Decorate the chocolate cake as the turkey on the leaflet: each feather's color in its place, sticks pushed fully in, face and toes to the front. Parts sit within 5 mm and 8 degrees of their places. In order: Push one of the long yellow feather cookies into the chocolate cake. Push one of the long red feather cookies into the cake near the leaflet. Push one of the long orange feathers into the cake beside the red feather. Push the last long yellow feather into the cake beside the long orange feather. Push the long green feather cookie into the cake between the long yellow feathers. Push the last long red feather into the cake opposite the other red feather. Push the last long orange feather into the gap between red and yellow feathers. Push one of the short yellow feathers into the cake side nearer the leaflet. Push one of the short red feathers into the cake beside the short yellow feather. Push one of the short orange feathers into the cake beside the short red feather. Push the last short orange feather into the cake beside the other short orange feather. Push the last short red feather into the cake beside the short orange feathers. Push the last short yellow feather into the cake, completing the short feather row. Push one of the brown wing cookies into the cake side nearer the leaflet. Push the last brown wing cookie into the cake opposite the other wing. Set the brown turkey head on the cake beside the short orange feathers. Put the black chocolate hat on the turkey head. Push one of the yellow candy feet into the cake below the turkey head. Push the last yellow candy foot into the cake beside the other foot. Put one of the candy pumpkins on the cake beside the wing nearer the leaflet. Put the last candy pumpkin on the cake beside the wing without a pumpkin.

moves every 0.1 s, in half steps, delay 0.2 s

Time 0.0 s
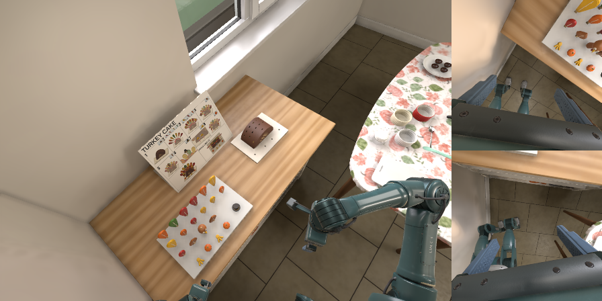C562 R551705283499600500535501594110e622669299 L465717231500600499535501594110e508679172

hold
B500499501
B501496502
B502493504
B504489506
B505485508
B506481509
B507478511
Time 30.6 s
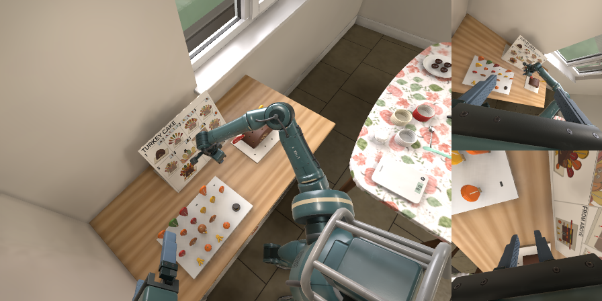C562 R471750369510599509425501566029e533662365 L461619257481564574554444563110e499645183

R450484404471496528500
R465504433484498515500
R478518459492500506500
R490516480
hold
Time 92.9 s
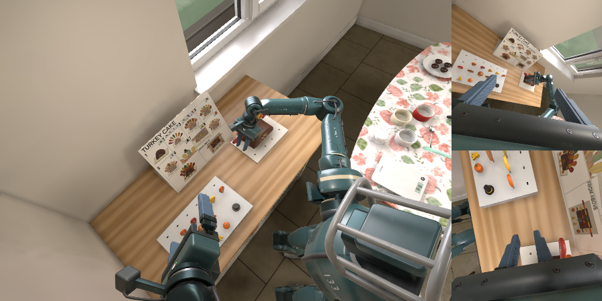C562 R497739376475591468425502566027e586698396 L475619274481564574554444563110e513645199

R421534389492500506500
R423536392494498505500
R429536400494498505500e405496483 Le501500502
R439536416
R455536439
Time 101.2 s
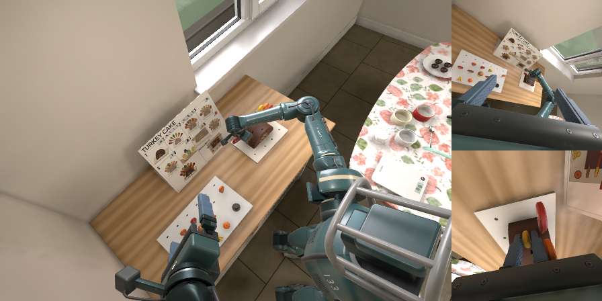C562 R506761404524594524428501569017e567697396 L475619274481564574554444563110e514645200

R495480494
R489456486
R483450475500496500500
R476458463497492500500
R465470439490476497500
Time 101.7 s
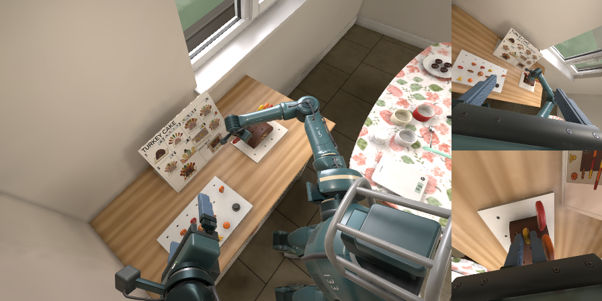C562 R505757403524594524428501569015e566696396 L475619274481564574554444563110e514645200

R451480411483458495500
R441490396479442496500
R439496390476432496500
R443498395475428497500e441486480
R444500396476424499500
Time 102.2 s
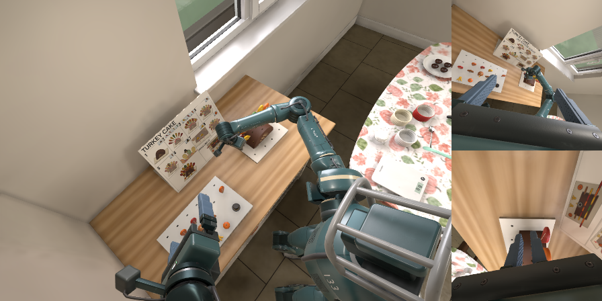C562 R494749383520596521411509544015e555694393 L475619274481564574554444563110e514645200

R443498398477420500500
R445500401478420502500
R447500404478418504500
R447502404479416506500
R446500405482416509500
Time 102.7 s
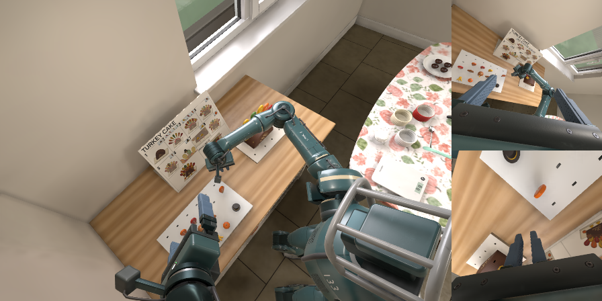C562 R479749355510599511405513472015e539692387 L475619274481564574554444563110e514645200

R446500405483414511500e448498462
R447500407486416511500e451494460
R449500406489416511500
R447500404491414512500
R446500402494416512500
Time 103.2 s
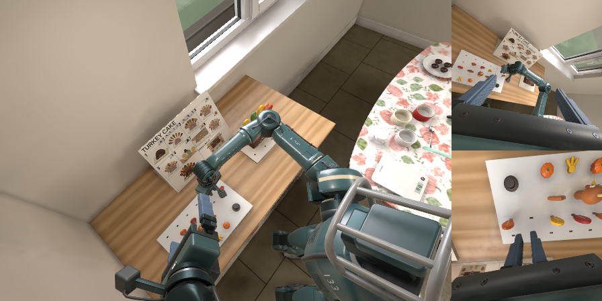C562 R465749329499600498453497412015e525692377 L475619274481564574554444563110e514645200

R445502401496418511500
R444500399497420512500
R442502393497424512500
R439504390497426512500
R443508395499436511500
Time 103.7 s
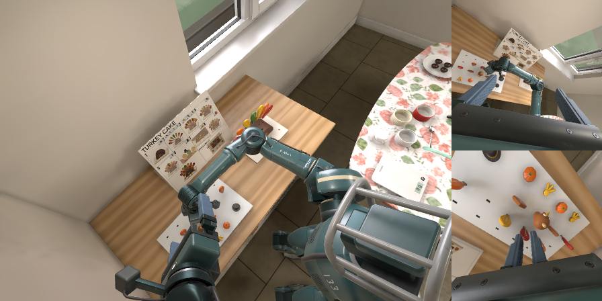C562 R450749302494599489530492405015e509694358 L475619274481564574554444563110e514645200

R447512407499448511500
R461520431499468508500
R476526460499486506500
R489520486
R495508497
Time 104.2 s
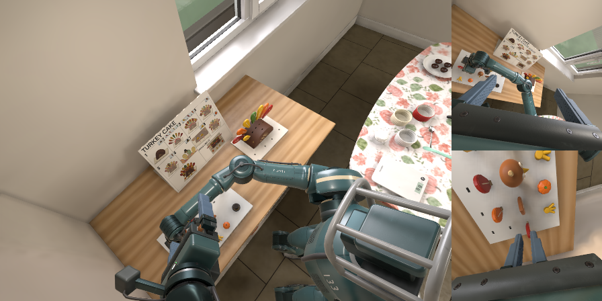C562 R437752276492598484574495433015e499697332 L475619273481564574554444563110e514645200

hold
hold
R499518498501498502504
R496536495
R495546491
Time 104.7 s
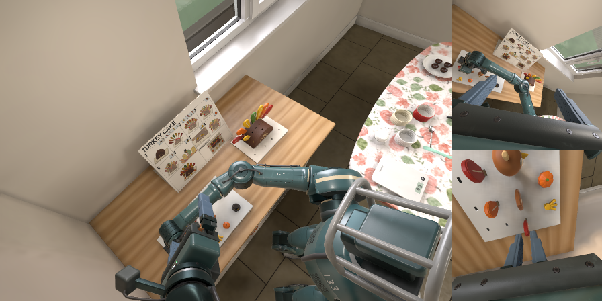C562 R435755273491598484575496434016e499698329 L475619274481564574554444563110e514645200

R495546491
R496534495
R499520498
hold
R500502500
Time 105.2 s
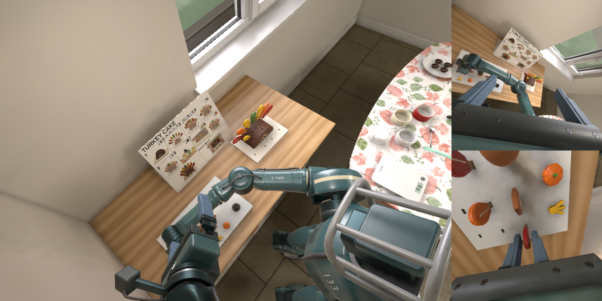C562 R434766272491598484576497435019e499704326 L475619274481564574554444563110e514646200

hold
hold
R500500500500500500494
hold
hold
R500500500500500500496
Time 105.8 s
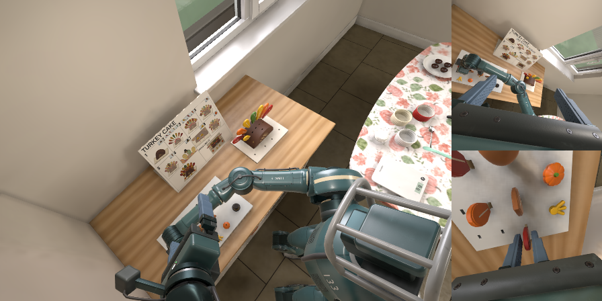C562 R434766272490598484576497435014e499704326 L475619274481564574554444563110e514645200

hold
R500500500500500500497
hold
hold
hold
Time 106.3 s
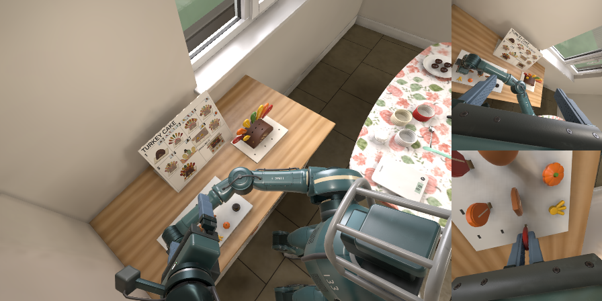C562 R434766272491598484576497435008e499704326 L475619274481564574554444563110e514645200

hold
R500474500
R498448504
R499424521502500499500
R504416540505500496500
R518414568506500495500
R536426588508500494500
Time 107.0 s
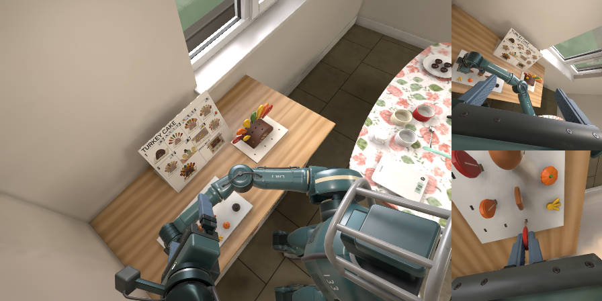C562 R434757273491598485576497435008e499699328 L475619273481564574554444563110e514646200

R554446605508502494500
R570466615508502491500
R578484619510500490500e551482607
R581492622511500489500
R581498619513502490500
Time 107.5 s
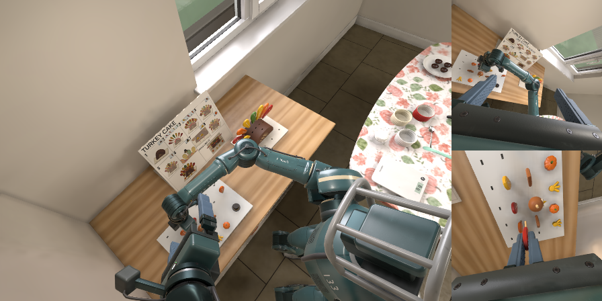C562 R443740294495599491575498434008e505690350 L475619274481564574554444563110e514646200

R582502621514502489500
R582504621513500487500
R581504622513500487500
R581506622513502487500
R582506621514502489500
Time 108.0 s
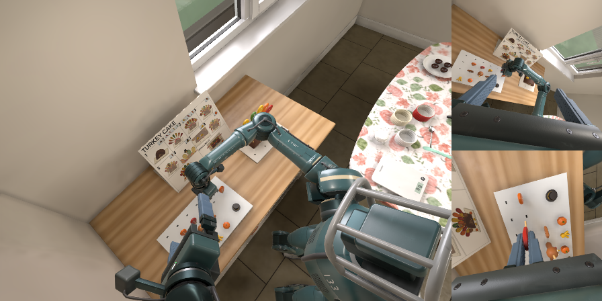C562 R466738330504600503574498433008e523688375 L475619274481564574554444563110e514645200

R581504619514502489500
R579504621514502489500e587508543
R578504619511500489500e586506535
R577506620510500490500
R574506620511502491500
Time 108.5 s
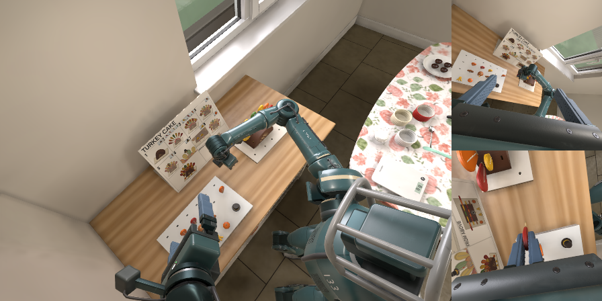C562 R487739363514598515573500432008e546691390 L475619274481564574554444563110e514645200

R570506618511502491500
R556512614509502493500
R539518602506500495500
R522528577
R510532548503500498500
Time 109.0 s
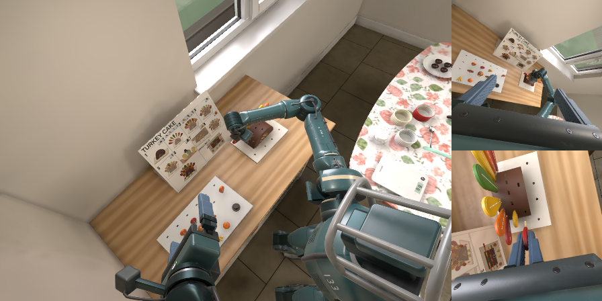C562 R506741395521595523573500431008e568695396 L475619274481564574554444563110e514645200

R503522523
hold
hold
hold
hold
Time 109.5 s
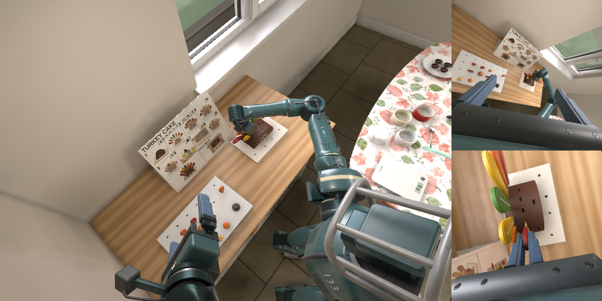C562 R509747407523594525573500431008e571696396 L475619274481564574554444563110e514645200

hold
R498504501500500503500
R500508503
R502508503
R501506502
R502508503
R504510505
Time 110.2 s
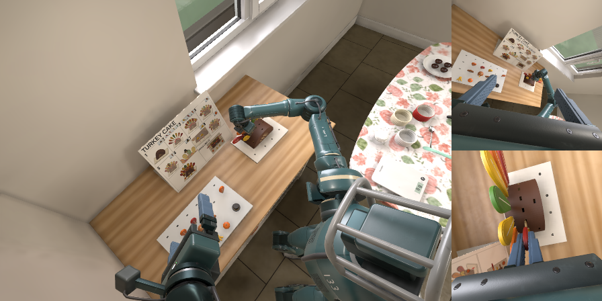C562 R509748407522594525573501431008e572696396 L475619274481564574554444563110e514645200

R504510505
R505510503
R500500500
hold
hold
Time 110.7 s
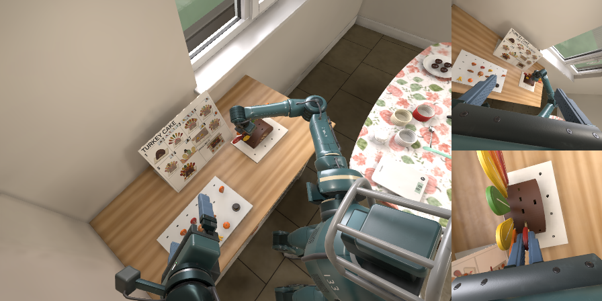C562 R510750408522594525573501431008e573697396 L475619273481564574554444563110e514645200

hold
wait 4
R503500500499498498500
R504502502
R502506503
R504510505
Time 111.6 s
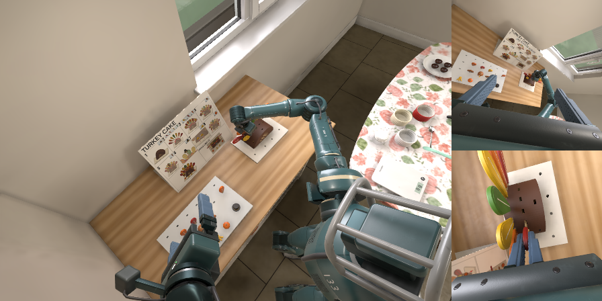C562 R510749408522594525573501432008e573697396 L475619274481564574554444563110e514645200

R504512505
R504510505
R504510505
R505510503
R505510503
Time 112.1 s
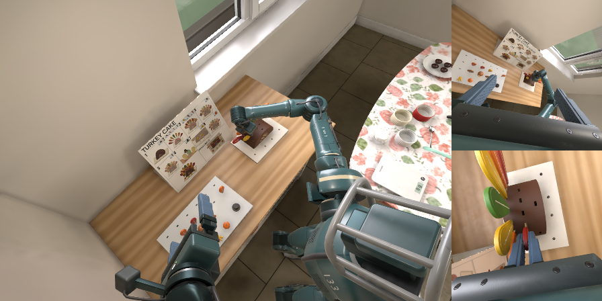C562 R511752409522594525573500432008e573697396 L475619274481564574554444563110e514645200

R502510503
R502510503
R504510505
hold
R500500500
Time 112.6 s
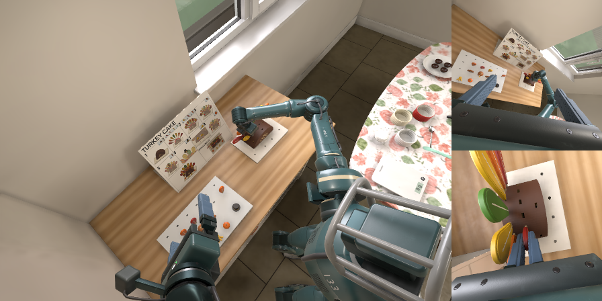C562 R512755410522594525573501432008e574697396 L475619274481564574554444563110e514645200

hold
hold
hold
hold
hold
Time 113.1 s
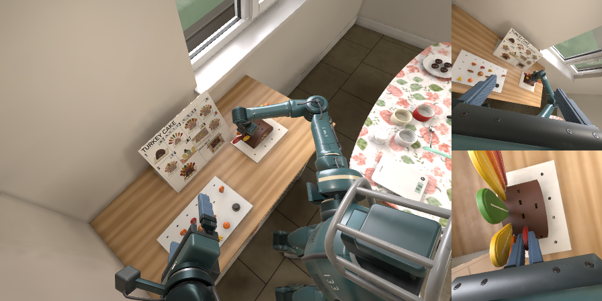C562 R512755410522594525573500432008e574697396 L475619274481564574554444563110e514645200

R500500500500500500507
hold
hold
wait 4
R496484495
R493460488
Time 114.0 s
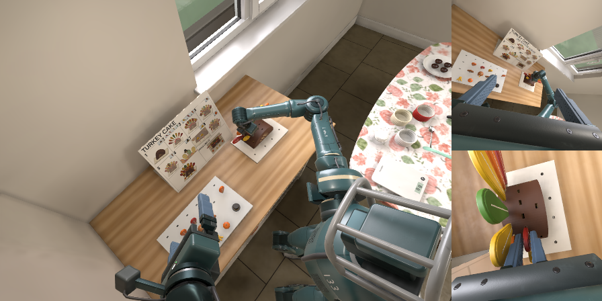C562 R512755410522594525573500432015e574697396 L475619274481564574554444563110e514645200

R486450478
R479456470
R465470449498500501500
R448484424495500504500
R433494402492498506500
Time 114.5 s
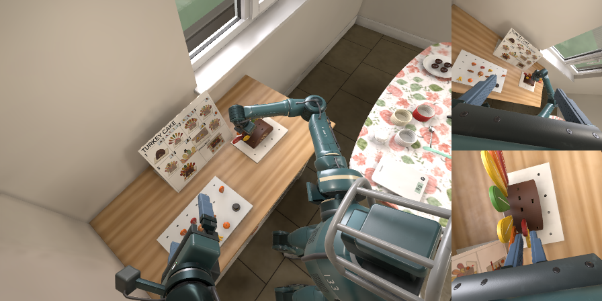C562 R508745405522594525573501432015e572696396 L475619274481564574554444563110e514645200

R428500392489498509500
R423504385487500510500
R424504387487500510500e420488476
R423506385486498511500
R421506387486498511500
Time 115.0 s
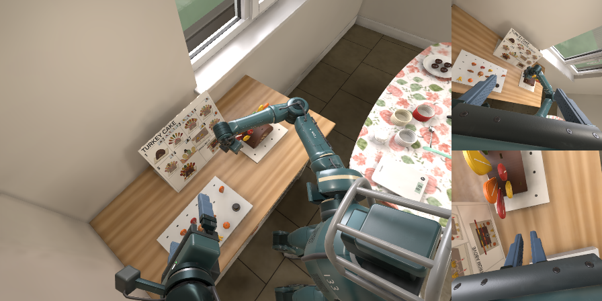C562 R490745377515597516574500432015e554695393 L475619274481564574554444563110e514645200

R423508385484500512500
R421506384484500512500
R421506387486498514500
R421506387486498514500e430496446
R423508385486500511500e428500437
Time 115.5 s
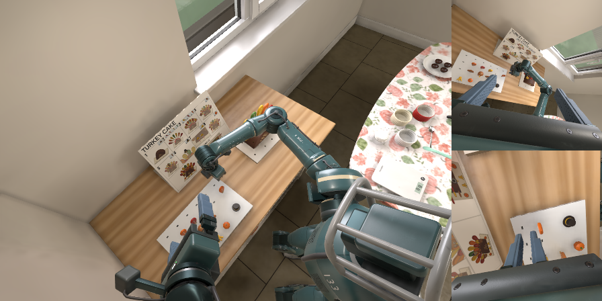C562 R469746345505600503574498433015e533694383 L475619274481564574554444563110e513645200

R421506387486500511500e431506432
R422508388487498513500
R421510387489498511500
R427514394490500510500
R434516407492500509500
